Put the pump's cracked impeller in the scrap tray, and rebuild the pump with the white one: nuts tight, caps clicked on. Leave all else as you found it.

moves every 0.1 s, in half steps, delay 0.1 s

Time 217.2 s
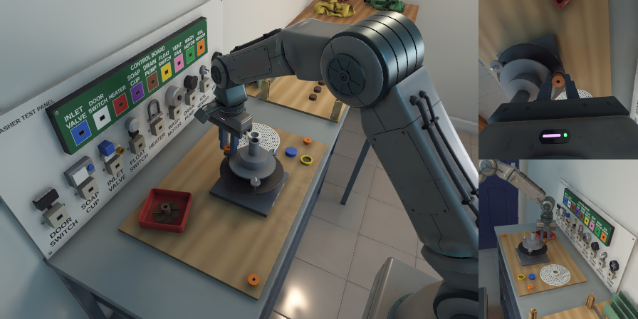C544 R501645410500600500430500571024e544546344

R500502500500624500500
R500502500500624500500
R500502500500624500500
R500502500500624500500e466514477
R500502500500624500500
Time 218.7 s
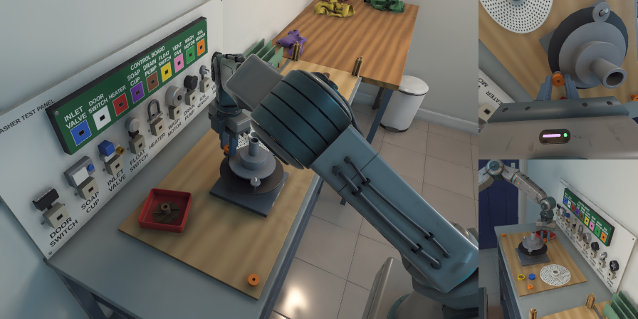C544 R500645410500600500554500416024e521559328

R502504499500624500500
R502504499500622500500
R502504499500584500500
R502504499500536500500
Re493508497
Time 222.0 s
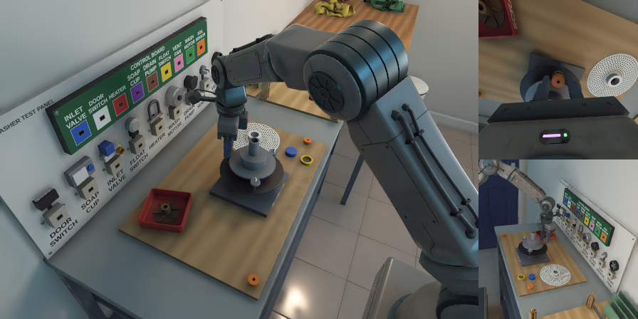C544 R501645410500600500498500600034e538547340

R502500499500378500500
R501500502500408500500
R500500500500456500466
hold
hold
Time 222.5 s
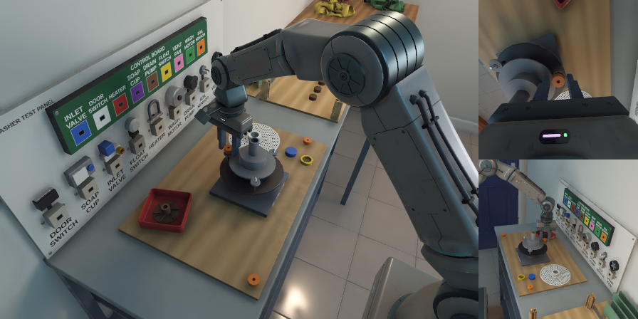C544 R501645410500600500423500563033e544546345

R500500500500500500500
hold
R500500500500532500500
R500500500500580500500e478504481
R500500500500612500500
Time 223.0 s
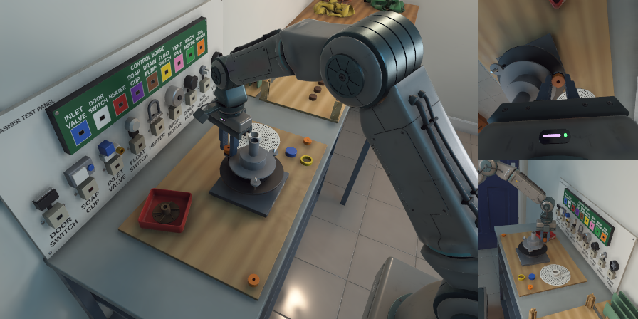C544 R501645410500600500434500575024e544546344

R500500500500622500500
R500500500500624500500
R500500500500624500500e468512476
R500500500500624500500
R500500500498624501500
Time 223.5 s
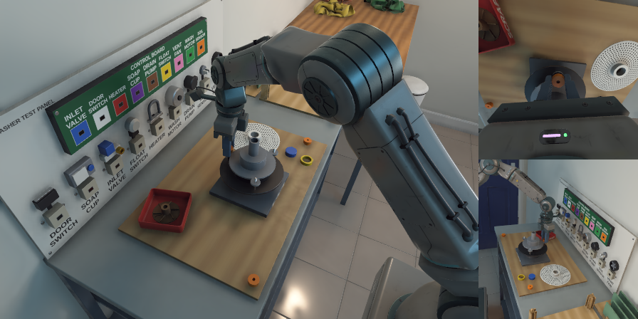C544 R501645410500600500537500593024e536548338

R500500500498622501500
R500500500498622501500e467520479
R500502500498624501500
R500502500500624500500
R500502500500624500500
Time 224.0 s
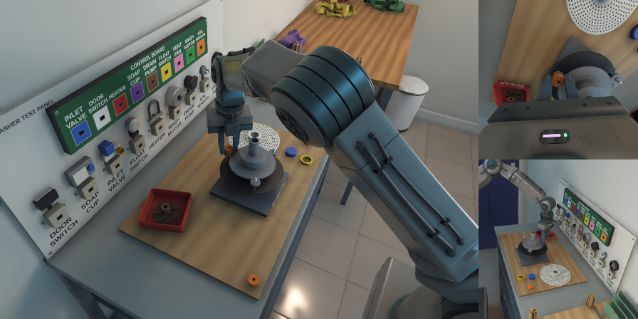C544 R500645409500600500600500506024e528553333

R500502500500624500500
R500502500500622500500e472528482
R500502500500622500500
R502502499500624500500
R502502499500624500500e473528484
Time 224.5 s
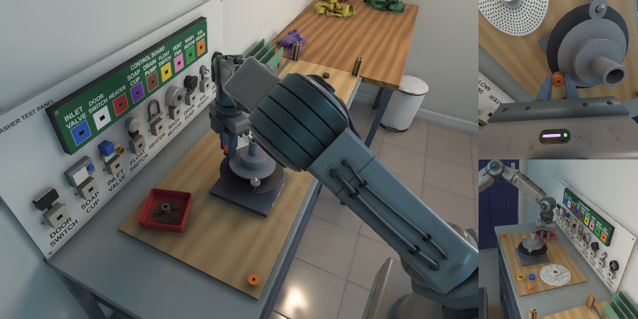C544 R500645410500600500549500413024e521559328

R502502499500624500500
R502502499500624500500
R502502499500592500500
R502502499500544500500
hold
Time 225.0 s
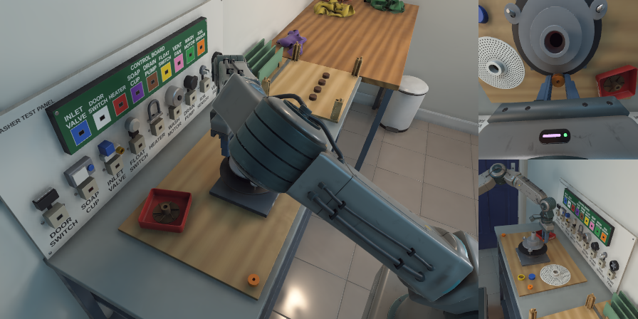C544 R500645410500600500456500410024e515565325

hold
R502502499500500500510
Re496506498
R500502500500498500500
R500500500500468500500
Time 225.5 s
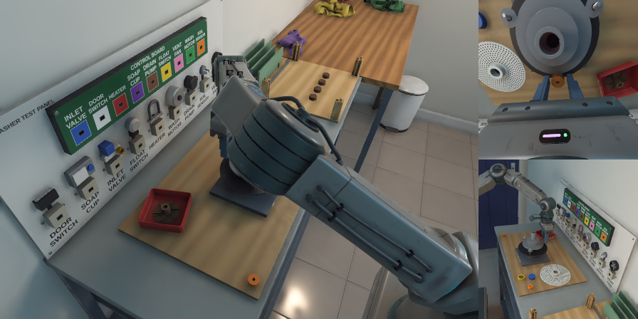C544 R501645409500600500454500411034e515566325

R500500500500420500500
R503498501500388500500
R500498500500376500500e522472512
R500498500500376500500
R500500500500376500500
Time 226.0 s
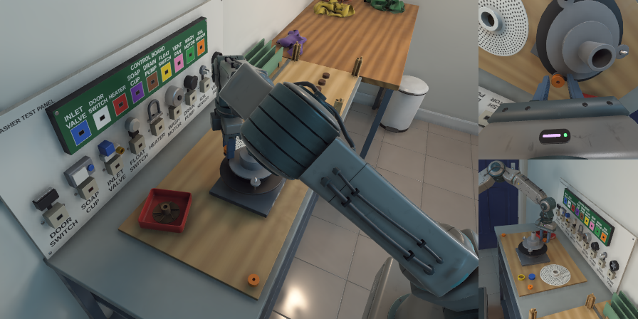C544 R501645409500600500534500406034e518561327

R501500502500376500500
R501500502500376500500e524478515
R500498500500378500500
R499500498500378500500
R500500500500376500500
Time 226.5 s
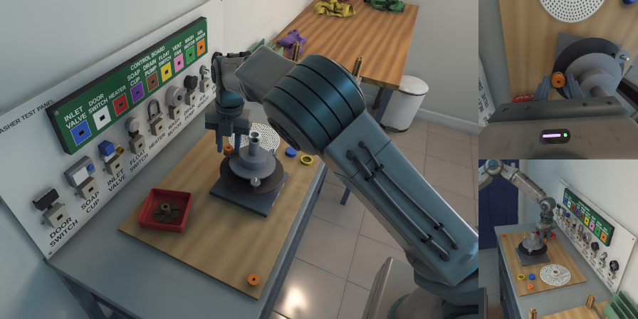C544 R500645409500600500600500490034e525555331

R501500502500376500500
R500498500500376500500e527484516
R500498500500378500500
R500500500500378500500
R501500502501378502500
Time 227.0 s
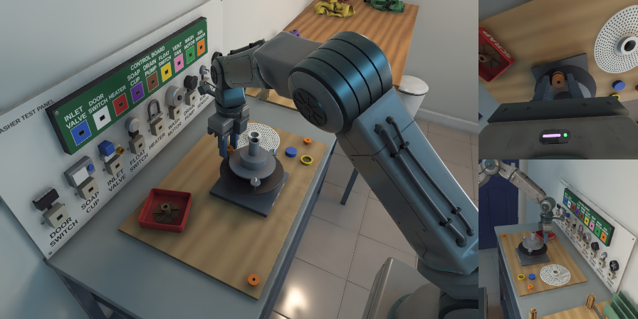C544 R500645409500600500552500586034e533550337

R502500499500376500500
R499498498502376499500
R498500501502376499500e524492518
R500500500500378500500
R500500500500408500500
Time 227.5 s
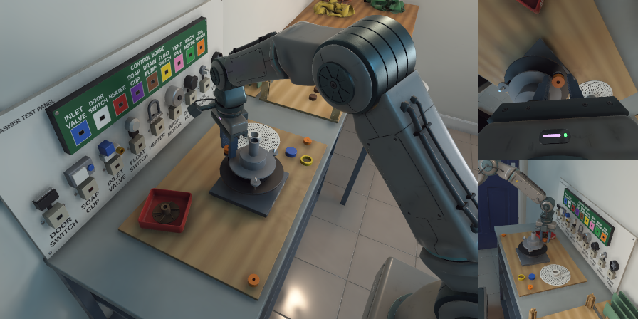C544 R500646410500600500445500583034e541547342

R500498500500456500466
hold
R500500500
hold
hold
R500500500500532500500
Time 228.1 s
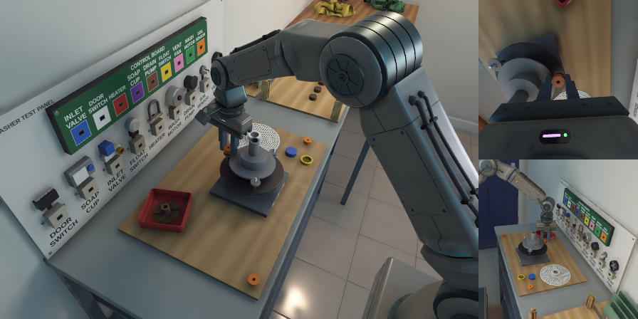C544 R500645410500600500422500563025e544546345

R500500500500580500500
R500500500500612500500e470506476
R500500500500622500500
R500500500500624500500
R500500500500624500500
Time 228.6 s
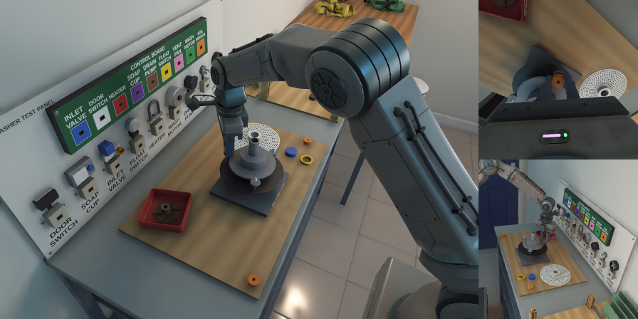C544 R501645410500600500493500600025e539547341

R500500500500624500500e470514476
R500500500500624500500
R500500500500622500500
R500502500501622502500e470518479
R500502500501624502500
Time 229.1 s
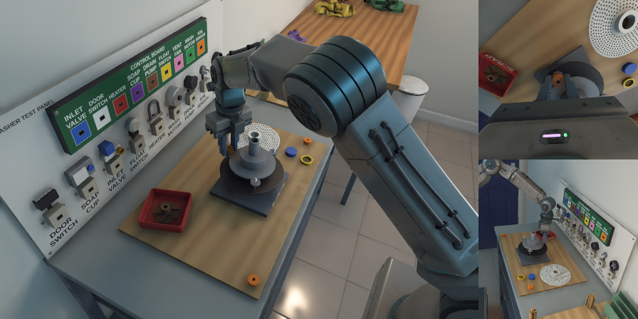C544 R501645409501600500587500549025e531551335

R500502500500624500500
R500502500498624501500e469524482
R500502500498624501500
R500502500500622500500
R500502500500622500500
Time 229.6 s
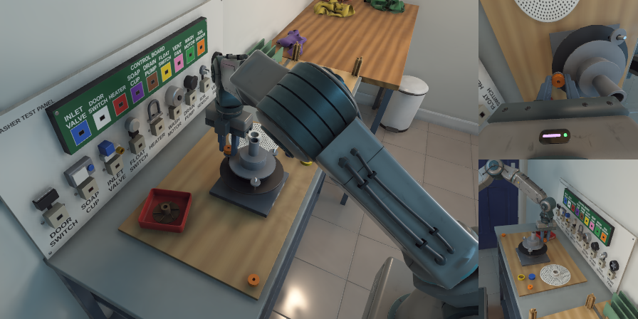C544 R500645410500600500582500442025e523556330

R500502500500624500500e472530482
R502502499500624500500
R502502499500624500500
R502502499500624500500
R502502499500592500500e482526490
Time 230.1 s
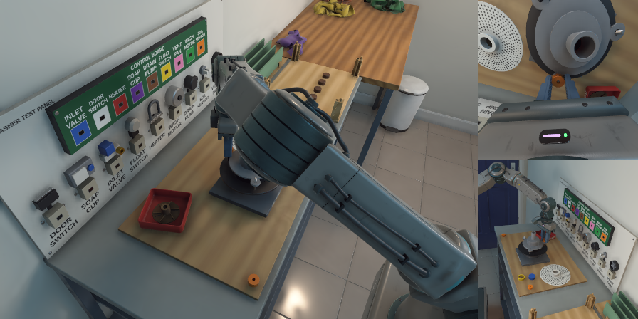C544 R500645410500600500484500401025e517563326

R502502499500544500500
hold
hold
R502502499500498500510
hold
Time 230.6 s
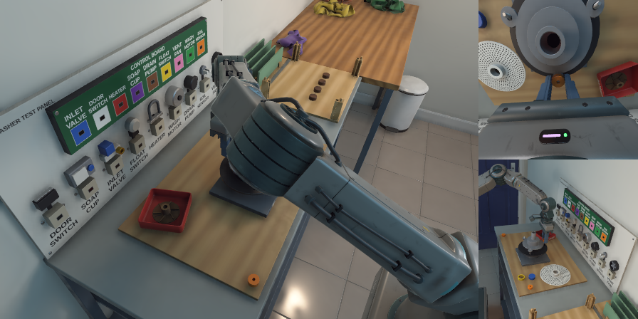C544 R500645410500600500454500411025e514567325

hold
R500492500500476500500
R500480500500440500500
R501466502500416500500
R501458502500408500500e524464504
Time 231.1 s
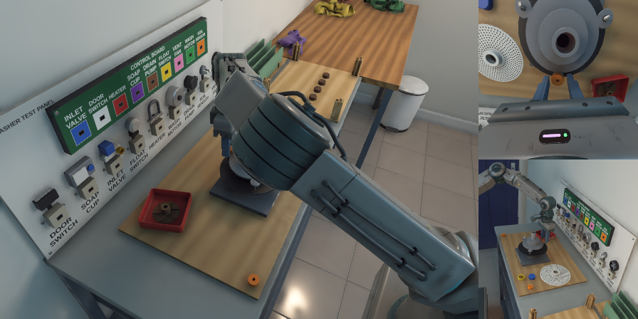C544 R500643409500600500481500402035e516564325

R512454507500406500500e529462508
R528452518500406500500e537460517
R552466533500406500500e543464529
R568490542500406500500e542472539
R579514549500408500500
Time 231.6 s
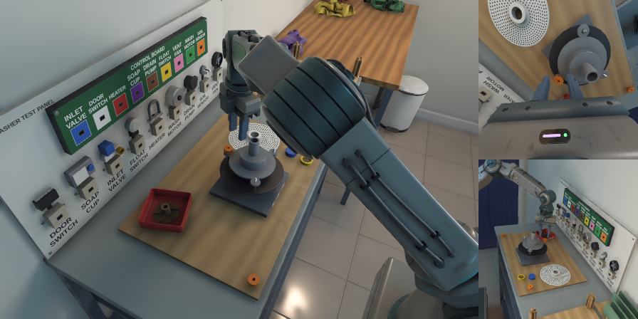C544 R508633414500600500562500421035e525554329

R586530551500408500503
R590540554500406500500
R590544554502406499500
R588544555502406499500
R588544555500406500500e548512562
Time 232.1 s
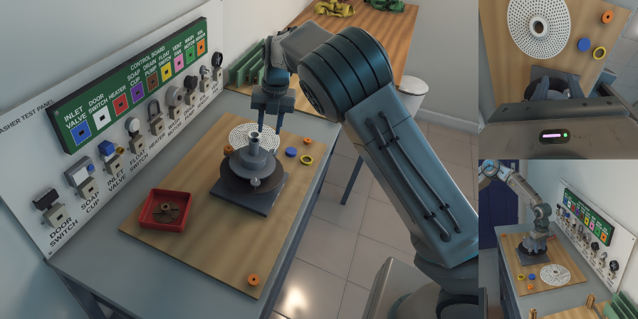C544 R531642428500600500600500494038e537551344

R588544555500406500500
R587546553502406499500
R589544552502406499500
R587544553500406500500
R575546546500406500500
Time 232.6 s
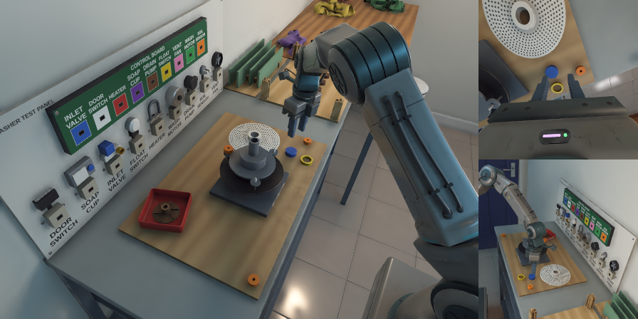C544 R554654442500600500570500572038e551555361

R556550535502408499500
R532538520502430499500e529520526
R514522507500466500500e510512512
R501508502e499504503
hold
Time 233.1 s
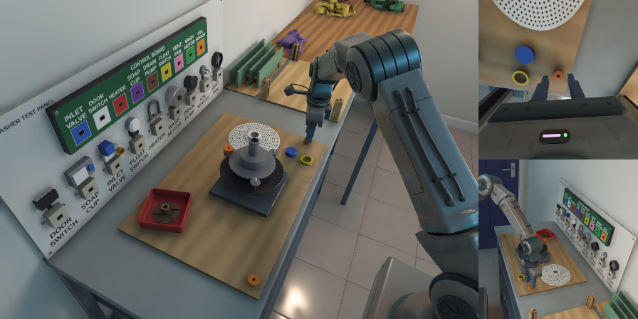C544 R565663448500600500519500598038e562561371

hold
hold
R502510499
R502520499
R500526500
R500524500
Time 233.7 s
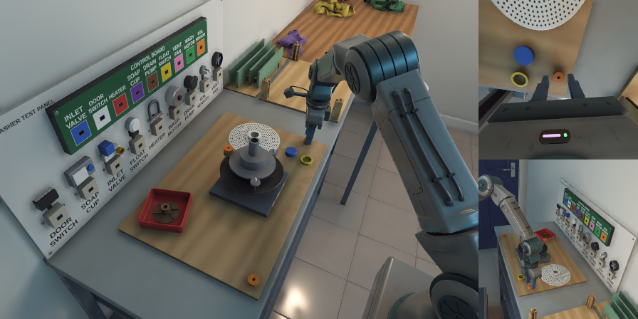C544 R565665448500600500520500598038e562562372

R500514500
R500506500
hold
R500500500500500500462
hold
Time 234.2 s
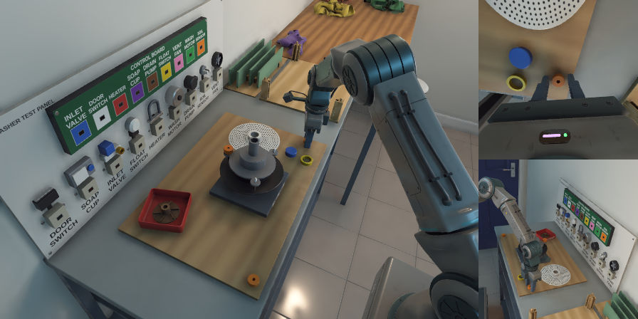C544 R565669448500600500520500598038e562564373

hold
hold
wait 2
R500492500
R498480497500498500500
R487460480500482500500
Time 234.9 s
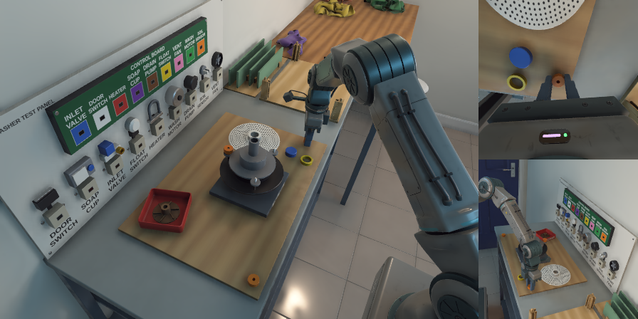C544 R565668448500600500520500598024e562564373

R471444459500464500500
R455436438500456500500
R448438427500454500500
R443440420500454500500
R442442418500454500500
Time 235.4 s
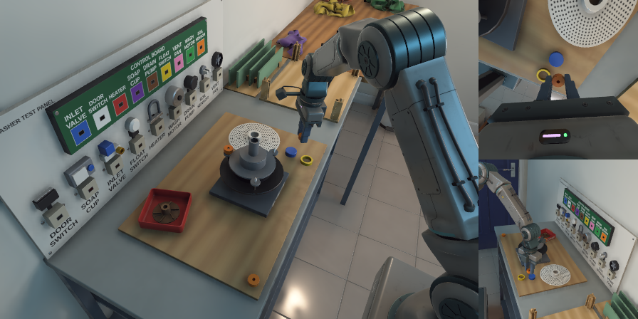C544 R555653435500600500486500599024e561550362

R443442420500454500500e496446428
R443442420499454498500
R443442420499454498500
R443440420500454500500
R443442420498454501500
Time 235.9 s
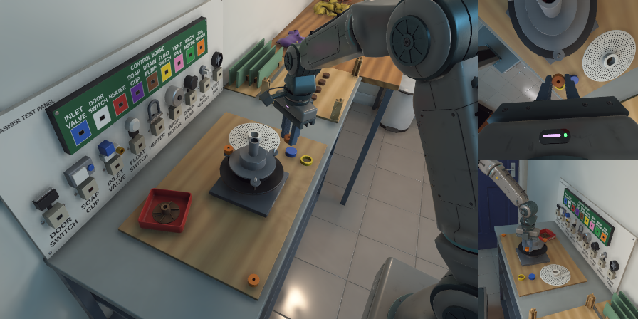C544 R540638413500600501446499584024e562535343

R442444421497456499500
R445456426499456498500
R451474432500454500500
R454508432498454501500
R453540435498454501500
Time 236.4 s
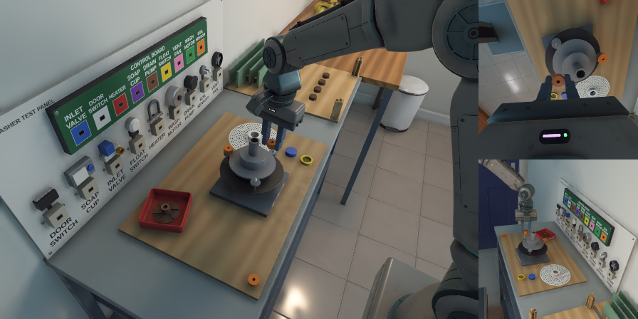C544 R525627394500600500416500555024e566526328

R458560446500454500500
R470562462500456500500
R487544480500456500500
R496522493500458500500
R500506500500472500500
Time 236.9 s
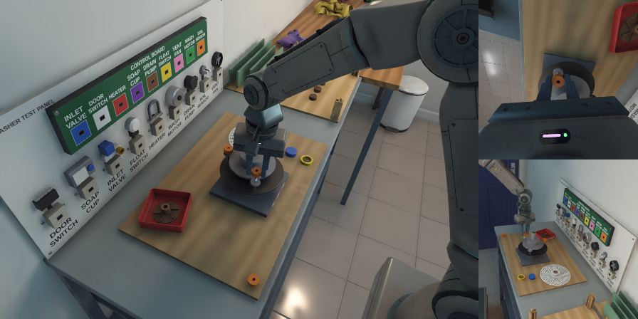C544 R518640383500600500401500517024e562528329

hold
R500500500
hold
hold
R500504500
R500508500
